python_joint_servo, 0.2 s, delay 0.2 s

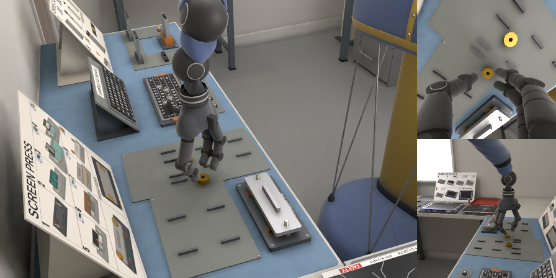R joints 106 5 -126 81 -59 21 -38, 847 62 50, -1 0 -100, -91 -42 1, 33, tips 0 -29 176, 15 27 178, -15 27 178. Torso joints 681. Camera 1212 802 703, -38 -73 -57, -86 50 -7
arm.servo_j([1.856, 0.090, -2.191, 1.418, -1.026, 0.365, -0.670])
arm.gripper.move(0.033)
arm.move_thumb(0.000, -0.029, 0.176)
arm.move_index(0.015, 0.027, 0.178)
arm.move_middle(-0.015, 0.027, 0.178)
torso.move(0.681)

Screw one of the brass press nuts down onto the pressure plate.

arm.servo_j([1.837, 0.091, -2.193, 1.415, -1.017, 0.343, -0.659])
arm.move_middle(-0.015, 0.027, 0.177)
